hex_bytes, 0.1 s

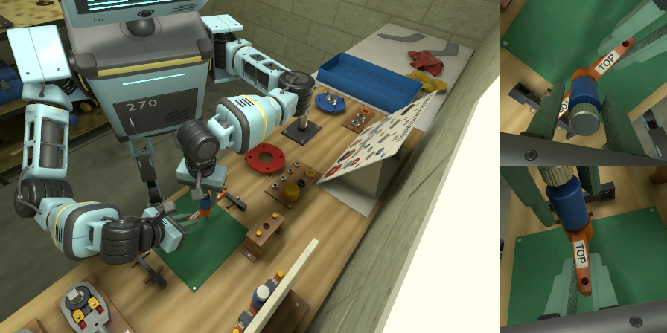R -117 630 353, 52 61 60, 76 -1 -65, 14. L -81 585 395, 0 100 -2, -98 1 20, 40. Base. Camera 701, 5 75 66, 100 -7 0

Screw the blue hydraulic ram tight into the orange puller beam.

800800800800800800FF48008008007F77F8549A1D800800800
